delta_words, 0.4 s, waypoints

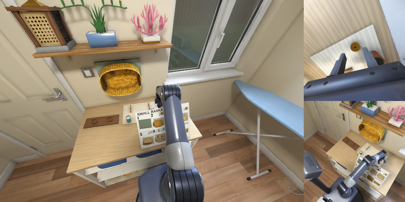R 72 732 685, 0 100 0, -1 0 -100, 46. Base. Head -14 43. Camera 810, 0 68 73, 100 0 0

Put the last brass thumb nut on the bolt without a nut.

R down 45 near 3 E499500
